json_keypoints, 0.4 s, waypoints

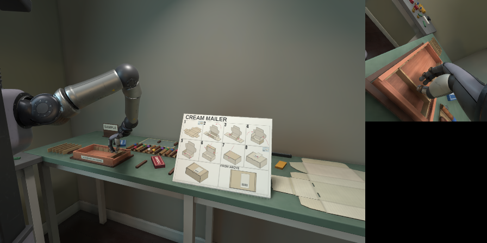R 379 -293 52, 7 5 -100, 50 86 8, 9, tips 13 29 104, 20 50 105, 5 50 105, -8 34 55. Base. Camera -627 -513 411, 97 -14 -20, -14 -99 1
{"arm": {"points": [370.9, -298.6, 171.3, 371.6, -305.0, 50.6, 386.1, -280.1, 52.8], "thumb": [12.9, 28.7, 104.1], "index": [20.3, 49.8, 105.3], "middle": [5.2, 50.4, 105.2], "ring": [-8.3, 33.5, 55.3]}, "base": [0.0, 0.0, 0.000]}

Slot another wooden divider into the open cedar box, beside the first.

{"arm": {"points": [444.9, -165.0, 200.6, 442.5, -174.7, 80.1, 457.8, -148.1, 81.5], "thumb": [13.0, 27.6, 104.1], "index": [20.3, 51.0, 105.4], "middle": [5.2, 51.5, 105.2], "ring": [-8.3, 33.6, 54.9]}, "base": [-0.2, -0.1, 0.000]}
